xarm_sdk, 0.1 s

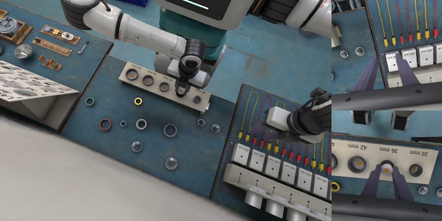R 307 66 75, 0 0 -100, 0 100 0, 29. L 381 385 163, 1 0 -100, 1 100 0, 45. Base. Camera 600 97 720, -27 -8 -96, -41 91 4
right.set_servo_cartesian([307.2, 65.9, 75.0, 179.9, -0.2, 179.7])
right.set_gripper_position(191)
left.set_servo_cartesian([380.8, 384.6, 162.6, 179.8, 0.3, 179.5])
left.set_gripper_position(297)
base.move(0.0, 0.0, 0.0)

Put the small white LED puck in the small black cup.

right.set_servo_cartesian([308.2, 65.9, 73.0, 179.9, -0.2, 179.7])
right.set_gripper_position(152)
left.set_servo_cartesian([380.8, 384.6, 162.5, 179.8, 0.3, 179.5])
